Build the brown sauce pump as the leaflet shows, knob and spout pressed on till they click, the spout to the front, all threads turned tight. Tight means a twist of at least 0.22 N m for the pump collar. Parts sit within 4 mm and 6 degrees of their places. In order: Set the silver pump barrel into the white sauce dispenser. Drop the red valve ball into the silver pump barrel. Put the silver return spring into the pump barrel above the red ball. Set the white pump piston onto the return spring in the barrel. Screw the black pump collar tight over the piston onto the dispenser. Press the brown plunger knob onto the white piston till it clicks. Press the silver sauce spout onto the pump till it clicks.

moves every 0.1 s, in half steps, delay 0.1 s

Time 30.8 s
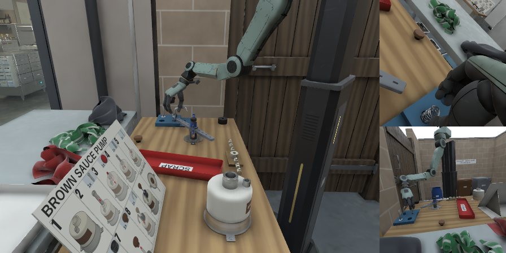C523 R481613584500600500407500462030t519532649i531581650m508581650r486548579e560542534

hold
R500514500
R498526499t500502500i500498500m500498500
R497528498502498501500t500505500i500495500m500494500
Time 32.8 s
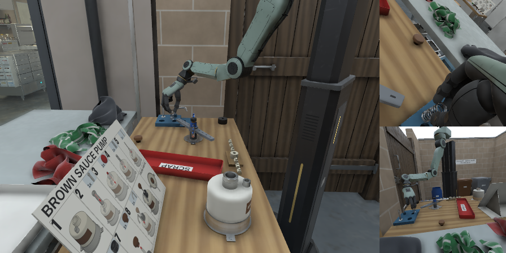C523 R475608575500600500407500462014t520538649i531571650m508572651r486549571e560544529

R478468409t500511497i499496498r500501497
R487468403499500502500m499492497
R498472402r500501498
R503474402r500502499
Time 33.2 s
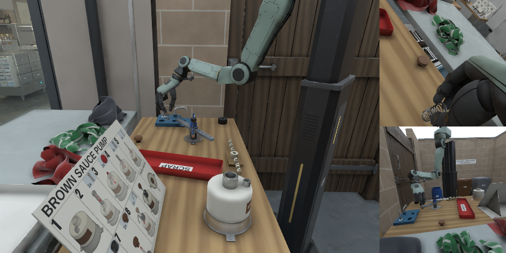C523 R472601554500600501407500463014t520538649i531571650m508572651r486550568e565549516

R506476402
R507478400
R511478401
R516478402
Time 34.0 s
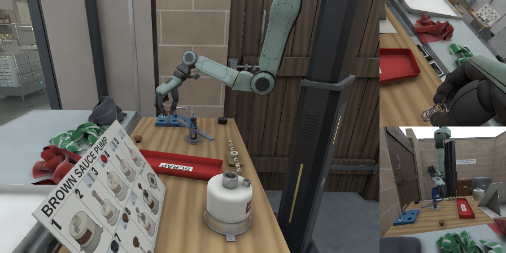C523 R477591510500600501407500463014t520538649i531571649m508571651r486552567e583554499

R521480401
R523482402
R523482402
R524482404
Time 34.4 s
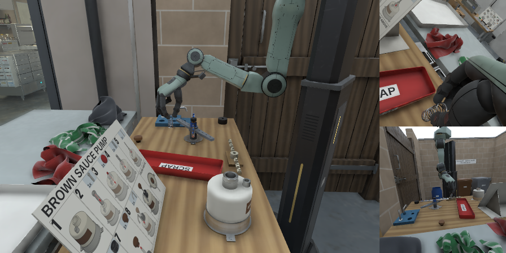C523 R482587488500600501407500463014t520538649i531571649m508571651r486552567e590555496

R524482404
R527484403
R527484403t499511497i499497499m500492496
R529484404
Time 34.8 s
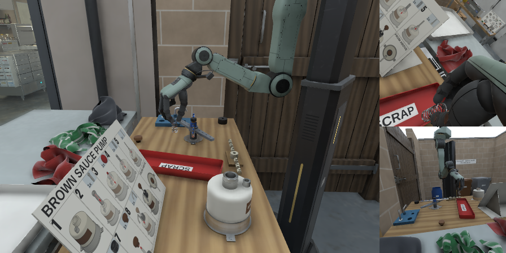C523 R488583466500600501407500463014t520538649i531571649m508571651r486552567e594554496

R532484404
R532484404
R533484405
R535486406498498499500
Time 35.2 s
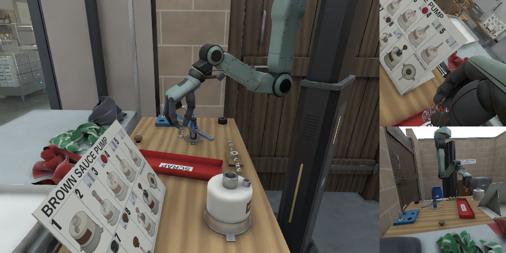C523 R495579445499600501407500463014t520538649i531571649m508571650r486552567e593555497

R535488406
R536488405
R539488407
R542488407
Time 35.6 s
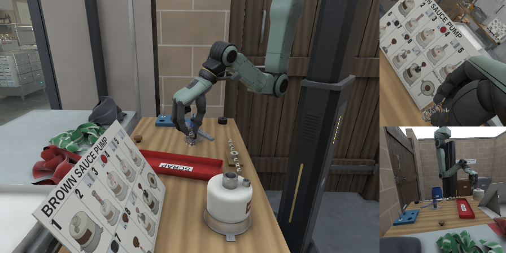C523 R503577424500600500407500462014t520538649i531571649m508571650r486552567e587554493

R545490409
R548492411
R552496414
R558498419
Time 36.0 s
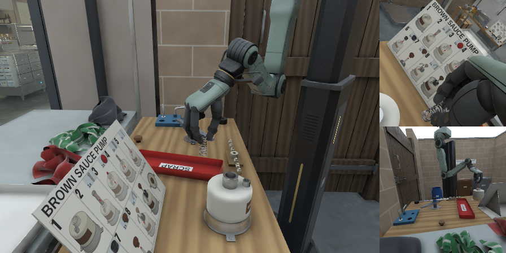C523 R514575404499600500407500462014t520538649i531571649m508571650r486552567e583554485

R566506435
R571510451
R560510470
R539508484
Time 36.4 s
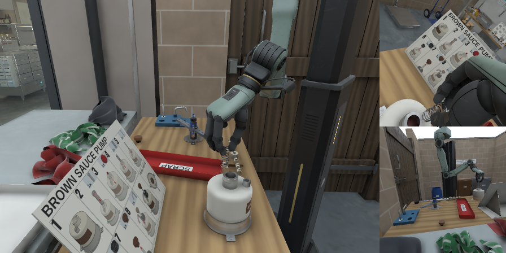C523 R528577392499600500407499462014t520538649i531571649m508571650r486552567e585553481

R518506493
hold
hold
hold
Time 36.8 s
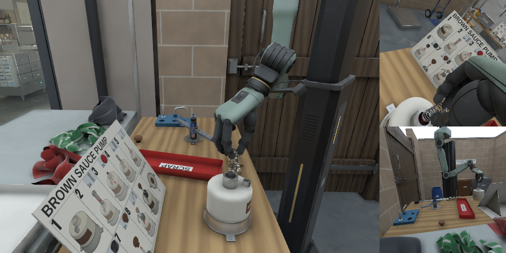C523 R530578391500600500408500462014t520538649i531571649m508571650r486552567e585553481

R497510500504500501500
R496520499509500502500
R497524498507500500500
R497524498
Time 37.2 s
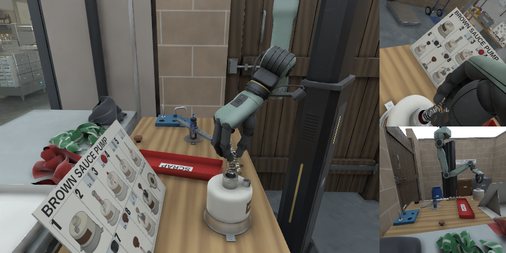C523 R530581391500600504408501462014t520538649i531571649m508571650r486552567e585553480

R498526499
R500528503
R502532501
R500536500i500498500m500491496
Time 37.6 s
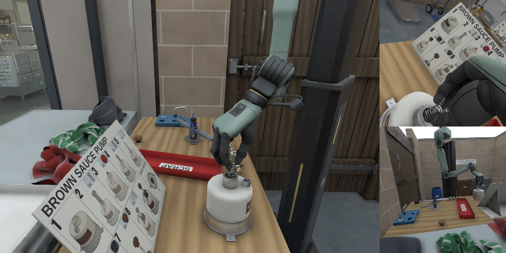C523 R530588391500600505408501462014t520538649i531571649m508571650r486552567e585553481

R500530500
R500520500
R500510500
hold
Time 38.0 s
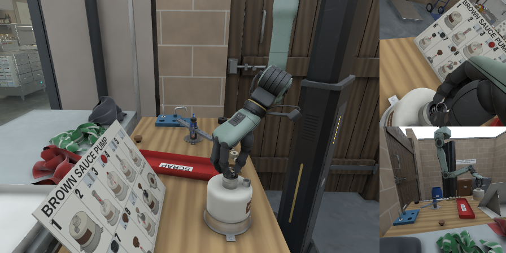C523 R530593391500600505408501462014t520538649i531571650m509571650r486552567e586554483

hold
R500500500502500501500t499508498m499493497
Rt500503499i500499500m500498499
Rt500499500i500501500m500501500
R500498500500502500500
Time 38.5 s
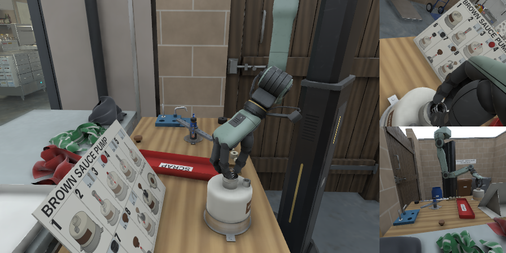C523 R530593391499600505408501462015t520537649i531571650m508572650r486552567e586554482

Ri500502500m500501500
R499498502t500499500
R493486502t500497500i500503500m500503500
R484472508t500493500i500507500m500508499r500498503
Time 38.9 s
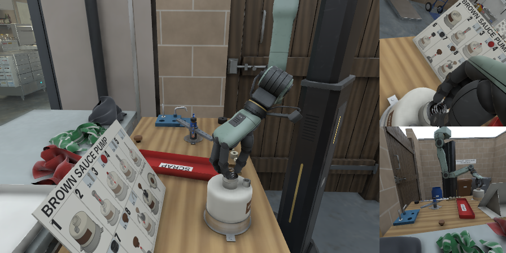C523 R529592391499600505407501463019t520536649i531573650m508574651r486552567e586553482

R457468521500502500500t500496500m500506500r500497507
R431474536t500499500m500503500r500497508
R425482557500502500500r500499507
R431488573499502502500t500505500i500497500m500497500r500499506
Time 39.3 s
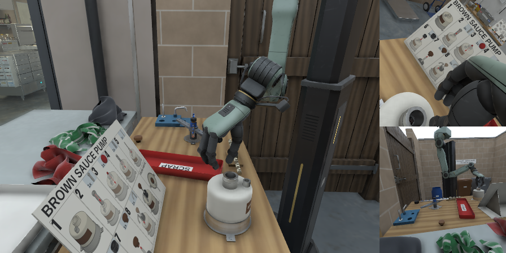C523 R518586397499600505407501464029t520531649i531580650m508580650r486549575e584553483

R439492582499502502500t500506499i499497499m500497499r500500503
R444492588499502502500t500509498i499496499m500496498r500500499
R449494589499502502500t500501500i500499500m500499500r500500501
R450498590500504503500
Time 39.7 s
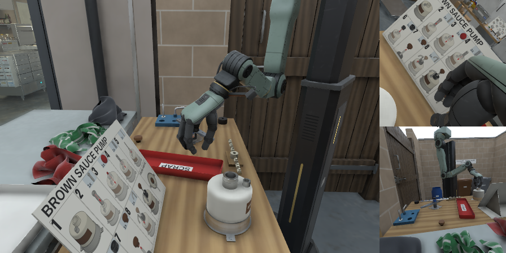C523 R505584416499600504406501465018t520539648i530576649m508576649r486548578e586554491

R452500591
R455500594500502503500
R458500593499502502500t500499500
R460502595
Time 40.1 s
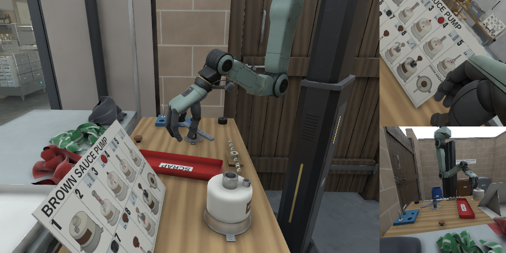C523 R494584436498600503406499466021t520536649i531576650m508577650r486548580e590555495

R460502595500504503500
R461502596
R463502597
R464504595502502501500
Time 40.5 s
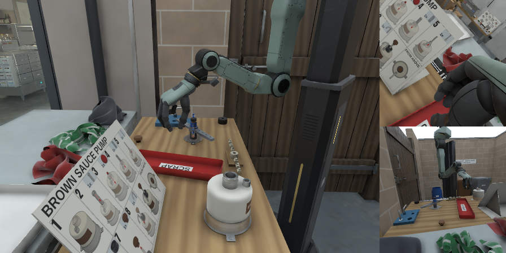C523 R486584458498600502405498468022t520536649i531576650m508577650r486548580e592555496

R464504595500504503500
R466504597
R467506598500502500500
R467506598500502500500
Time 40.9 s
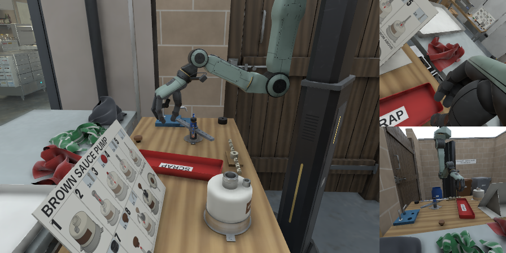C523 R478585479497600501405497469022t520536649i531576650m508577650r486548580e588555496

R467504598502504501500
R470506597
R470506597502502501500
R472506599
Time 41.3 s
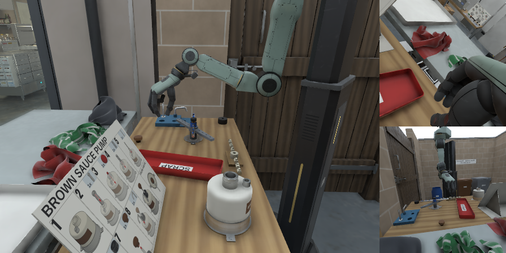C523 R471587501496600501404497471022t520536649i531576650m508577650r486548580e580554498

R472506599500502500500
R473508600499504502500
R473508600
R476508599502502501500
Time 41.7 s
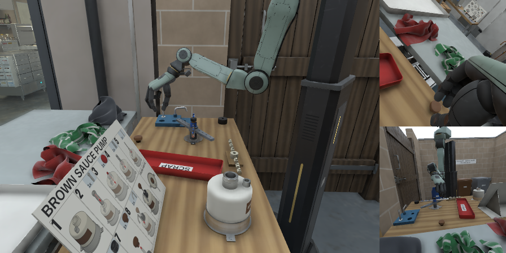C523 R465588523496600500404496473022t519536649i531576650m508577650r486548580e571552505

R478508600502504501500
R478508600
R478508600
R480510600499502502500
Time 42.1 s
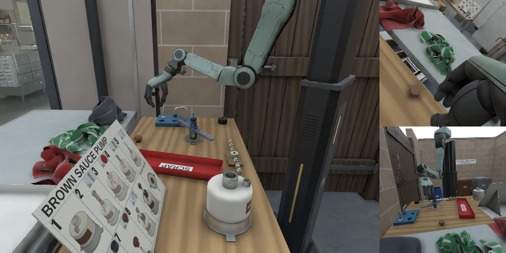C523 R460590546495600500404495474022t520536649i531576650m508577650r486548580e561548515

R485512601
R486512602502504501500
R489512602502504501500
R492514601
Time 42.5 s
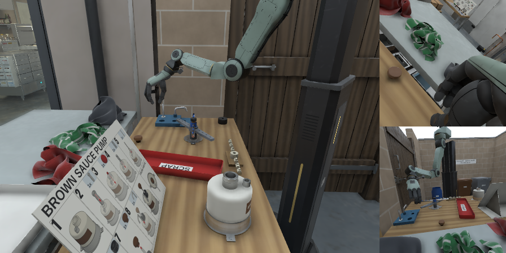C523 R456593569494600499403494476022t519536649i531576650m508577650r486548580e553541528

R496516599502502501500
R503518600500502503500
R519522592500502503500
R533524577
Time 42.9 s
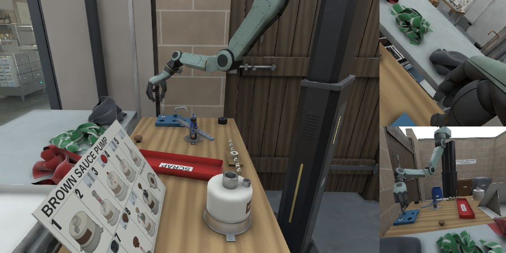C523 R456597591493600498403493477022t519536649i531576650m508577650r486548580e547532543

R531520555500502500500
R521512536
R510506517
hold
